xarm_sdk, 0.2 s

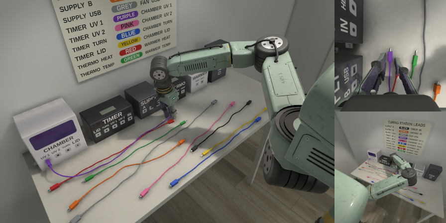R 738 -79 22, 2 -21 -98, -100 -9 0, 22. Base. Camera 156 394 647, 61 -48 -63, -63 -77 -3
arm.set_servo_cartesian([738.2, -78.5, 22.2, -179.8, -12.0, -84.6])
arm.set_gripper_position(155)
base.move(0.0, 0.0, 0.0)

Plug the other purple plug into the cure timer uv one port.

arm.set_servo_cartesian([738.3, -79.5, 20.2, -179.9, -12.1, -84.7])
arm.set_gripper_position(0)
